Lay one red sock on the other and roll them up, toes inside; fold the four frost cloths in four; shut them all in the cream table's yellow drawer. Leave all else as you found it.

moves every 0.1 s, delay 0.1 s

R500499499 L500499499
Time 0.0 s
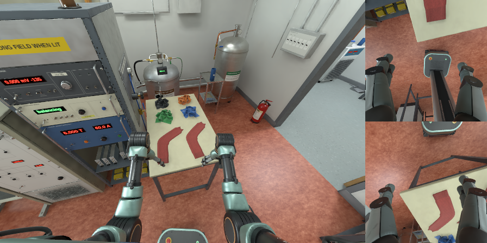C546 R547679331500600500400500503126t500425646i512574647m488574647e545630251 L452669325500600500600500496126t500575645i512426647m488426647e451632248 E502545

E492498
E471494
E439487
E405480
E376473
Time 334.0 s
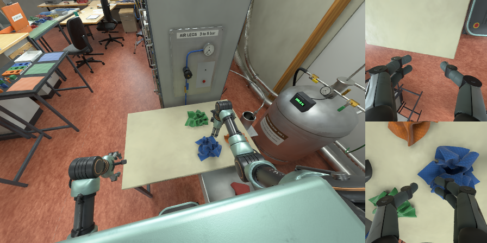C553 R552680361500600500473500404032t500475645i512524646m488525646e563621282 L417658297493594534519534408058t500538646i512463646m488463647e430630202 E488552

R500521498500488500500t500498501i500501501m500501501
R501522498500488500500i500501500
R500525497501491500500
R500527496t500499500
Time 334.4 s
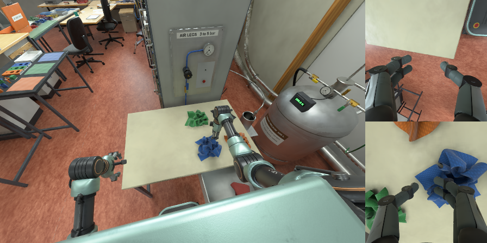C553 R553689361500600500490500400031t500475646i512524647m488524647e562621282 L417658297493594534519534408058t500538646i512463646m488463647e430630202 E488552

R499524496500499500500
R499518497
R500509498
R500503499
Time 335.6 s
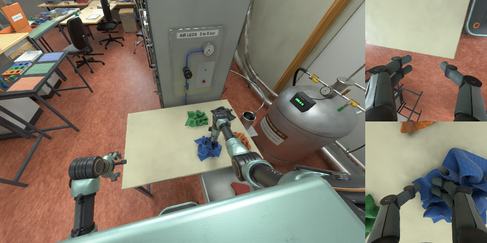C553 R552700360500600500494500400020t500481645i512519647m488518647e560621283 L417658297493594534519534408058t500538646i512463646m488463647e430630202 E488552

Rt500505500i500495500m500495500
Rt500505500i500495500m500495500
Rt500505500i500495500m500494500
Rt500505500i500495500m500494500
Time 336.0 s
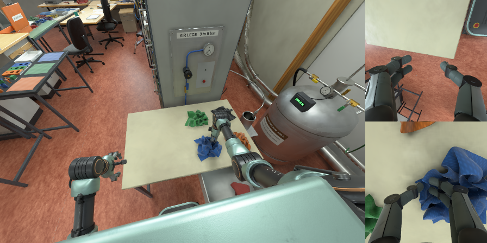C553 R552700360500600500494500400008t500487645i512513647m488512647e560621283 L417658297493594534519535408058t500538646i512463646m488463647e430630202 E488552

Rt500505500i500495500m500494500
Rt500505500i500495500m500494500
Rt500505500i500495500m500494500
Rt500505500i500495500m500494500
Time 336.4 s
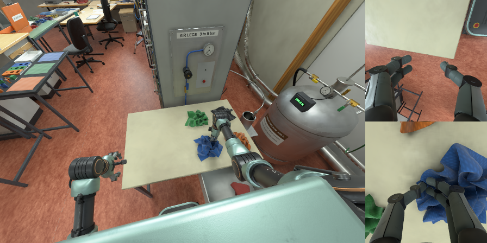C552 R552700360500600500494500400000t500492646i512508647m488506647e560621283 L417658297493594534519535408058t500538646i512463646m488463647e430630202 E488552

Rt500506500i500494500
Rt500502499i500493499m500498499
Rt500509496i500493497m500492497
Rt500518491i500486493m500484493
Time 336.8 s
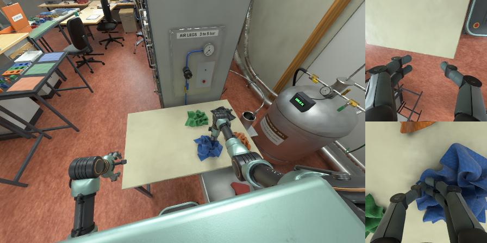C552 R552699360500600500494500400000t500492647i512506648m488505648e560621284 L417658297493594534519535408058t500538646i512463646m488463647e430630203 E488552

Rt500527485i500480489m500478489
Rt500528483i500478488m500478488
hold
Rm500482489
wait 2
R500493499
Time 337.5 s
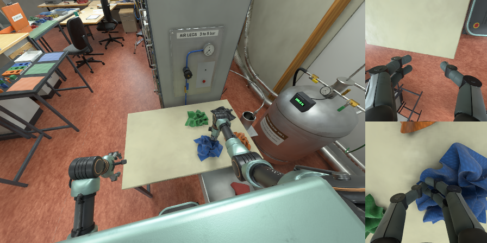C552 R552699360500600500494500400000t500494646i512506648m488500647e560621283 L417658297493594534519535408058t500538646i512463646m488463647e430630202 E488552

R500486499
R501477499t500526484
R501473499
R500475499
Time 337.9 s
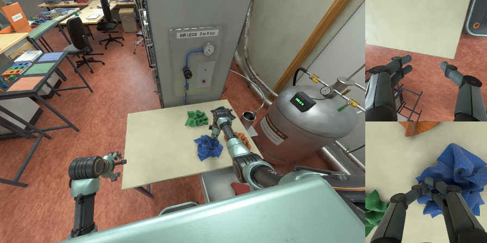C553 R552693360500600500494500400000t500494646i512505648m488500646e561621282 L417658297493594534519534408058t500538646i512463646m488463647e430630202 E488552

R500482499
R500491499
R500496499
hold
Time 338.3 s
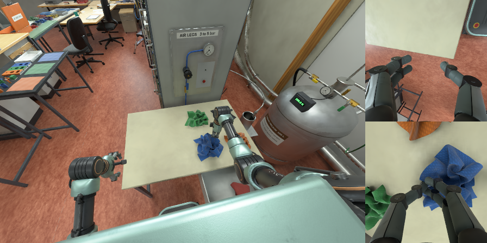C553 R552687360500600500494500400000t500494646i512505648m488500646e562622281 L417658297493594534519534408058t500538646i512463646m488463647e430630202 E488552

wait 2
R500499499
R500495499e499495501 L500495499e500496501
R500488499e499488501 L500487499e500488501
R500479500e499480501 L500479499e500481501
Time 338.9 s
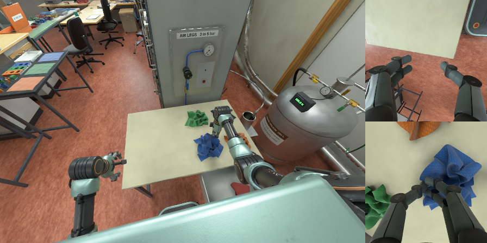C553 R552687360500600500494500400000t500494646i512505648m488500646e562623281 L417658297493594534519534408058t500538646i512463646m488463647e430631202 E488552

R500473499e500478501 L500474499e499478502
R500471499e500477500 L500472499e499478503
R500473499e500477500 L500473499e499478502
R500478499e499477501 L500477498e500478500
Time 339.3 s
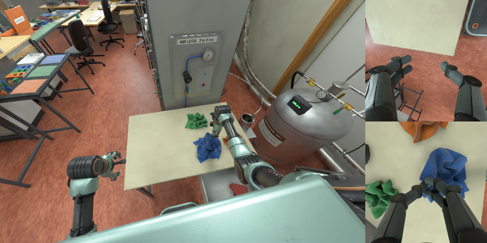C553 R552685360500600500494500400000t500494646i512505648m488500646e562623281 L417656297493594534519535408058t500538646i512463646m488463647e430632203 E488552

R501478499e499478501 L500478499e500478500
R500478499e499478501 L500479499e501478501
R500478499e499478501 L500479499e501478500
R500483499e498478501 L501484498e502478498
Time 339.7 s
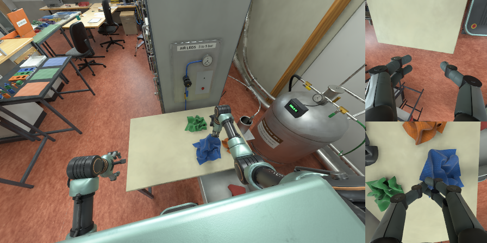C553 R552686360500600500494500400000t500494646i512505648m488500646e563623281 L417657297493594534519535408058t500538646i512463646m488463647e430631203 E488552

Re498485501 L500491499e502485499
R500497499 L500497499
hold
hold
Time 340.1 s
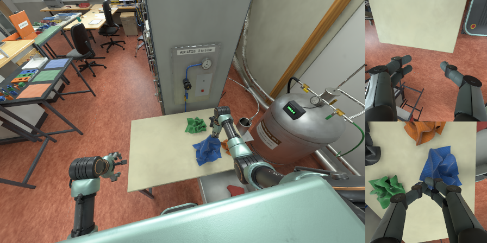C552 R552688360500600500494500400000t500494646i512505648m488500646e562622281 L417659297493594534519534408058t500538646i512463646m488463647e430630202 E488552

hold
hold
hold
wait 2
R500495497501504501500
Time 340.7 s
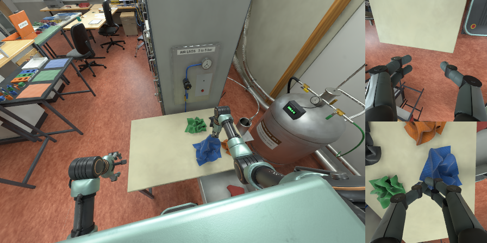C553 R552687360500600500494500400000t500494646i512505648m488500646e562622281 L417658297493594534519535408058t500538646i512463646m488463647e430630202 E488552

R499492495501509503500
R497488493501513504500
R496485493502516506500
R496484493502517506500
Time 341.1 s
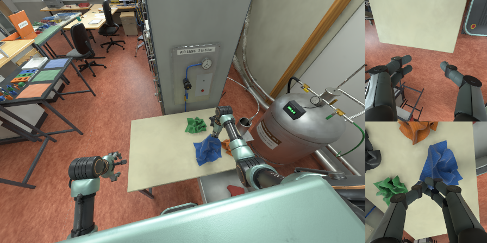C553 R551684358496600502481501402000t500494646i512505648m488500647e564623279 L417658296493594534519534408058t500538646i512463646m488463647e430630202 E488552

R495484492502517506500
R494483492502518506500
R493483492502518506500
R492482492502518506500
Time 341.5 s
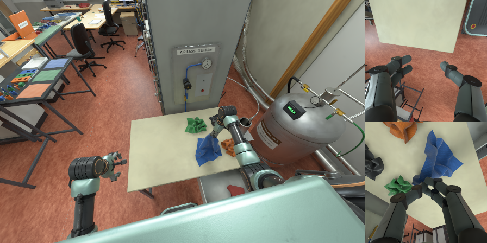C553 R549678356489599507457501410000t500494646i512505648m488500647e568625274 L417658297493594534519534408058t500538646i512463646m488463647e430630202 E488552

R491482492502517507500
R491482493502517507500
R491482492502517506500
R491481492502518506500
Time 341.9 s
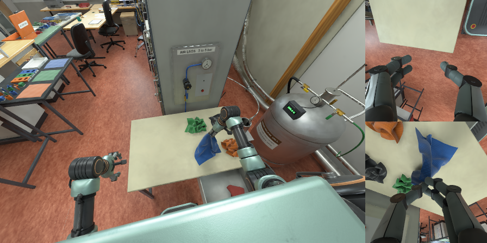C552 R545671353482597513436499423000t500494646i512505648m488500647e571626269 L417658297493594534519534408058t500538646i512463646m488463647e430630202 E488552

R490481492502518506500
R489481493501517508500
R488480493499516510500
R488479493498515511500
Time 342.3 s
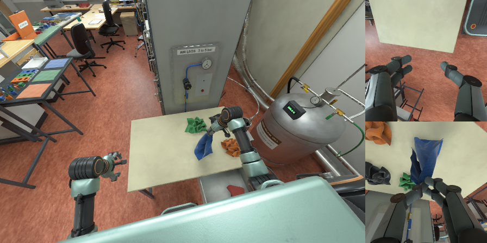C552 R541663351477595520420493441000t500501643i512502646m488495644e573627264 L417658297493594534519534408058t500538646i512463646m488463647e430630202 E488552

R486478492498515511500t500515490i500489494m500488493
R485478492498515511500
R484477492498514512500t500515490
R483477492498514512500t500491504i500509504m500509503
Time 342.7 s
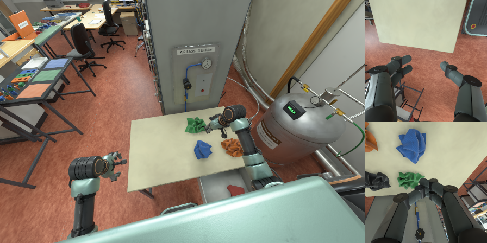C553 R535654348467591524411478460000t500504642i512495643m488495644e575627262 L417658297493594534519534408058t500538646i512463646m488463647e430630202 E488552

R482477492499514512500
R481478493499515512500
R482478493498515512500
R482480492497514511500t500491503i500508502m500506502
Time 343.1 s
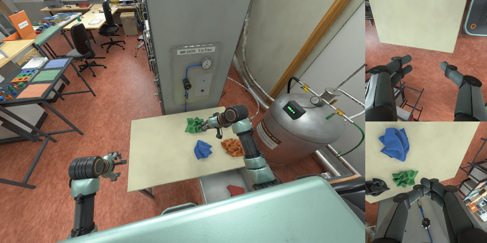C552 R527645345458585530410462479000t500503642i512497644m488498644e576628259 L417658297493594534519534408058t500538646i512463646m488463647e430630202 E488552

R483481492497514511500i500508503m500507503
R483483493495513512500
R483483493494513512500t500491503m500507503
R483484493493512512500
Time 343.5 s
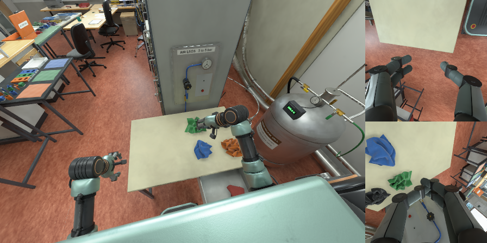C552 R520638343450580534415448499000t500502642i512497644m488498644e573629257 L417658297493594534519534408058t500538646i512463646m488463647e430630203 E488552

R484484493493512512500t500491503
R483485493493512512500
R483486493493512512500t500492502m500508503
R483487493492512512500
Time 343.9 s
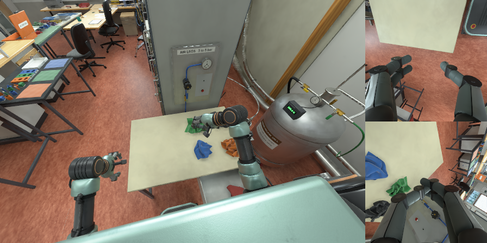C552 R513632340444575535427435519000t500502641i512497643m488498644e568630256 L417658297493594534519534408058t500538646i512463646m488463647e430630202 E488552

R484487493493512511500
R487490494494510509500t500493502i500509504
R491493496496507507500t500493502i500510504
R496496498t500492502m500509504
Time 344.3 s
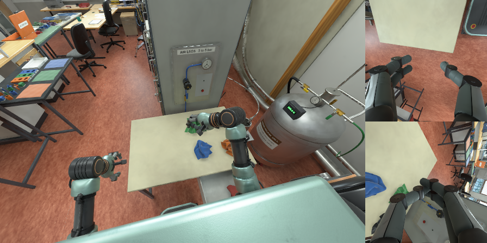C552 R507627338439570538441428536000t500501640i512496643m488497643e560631253 L417658297493594534519534408058t500538646i512463646m488463647e430630203 E488552

Ri500511504m500510504
R501499499500500500500i500511505
Rt500492502m500510505
R501500499500501500500t500491502i500512505m500511505
